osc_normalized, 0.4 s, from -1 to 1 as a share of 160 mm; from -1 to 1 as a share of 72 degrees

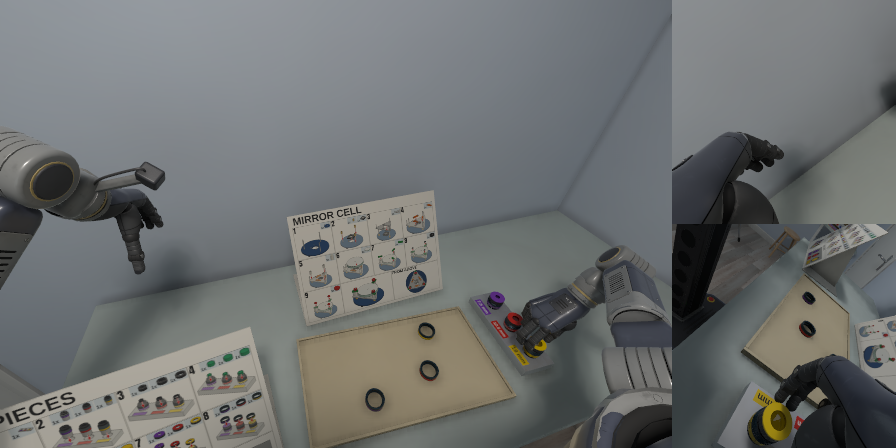R 357 -569 69, -1 0 -100, 0 100 0, 42, tips 15 18 124, 24 75 125, 6 75 125, -10 40 66, -22 39 59. L 568 209 364, 0 0 -100, -100 0 0, 96, tips 15 12 123, 21 -106 124, 4 -106 125, -13 -107 122, -28 -104 102. Base. Camera 117 -22 716, 75 -19 -63, -24 -97 0

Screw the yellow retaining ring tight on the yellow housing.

[-0.001, 0.002, 0.008, 0.001, 0.001, 0.036, 0.12, 0.000, 0.000, 0.000, 0.000, 0.000, 0.000, 0.000, 0.000, 0.000, 0.000, 0.000, 0.000, 0.000, 0.000, 0.000, -0.002, 0.000, 0.001, 0.000, 0.000, 0.000, -1.00, 0.000, 0.000, 0.000, 0.000, 0.000, 0.000, 0.000, 0.000, 0.000, 0.000, 0.000, 0.000, 0.000, 0.000, 0.000, 0.000, 0.000, 0.000]
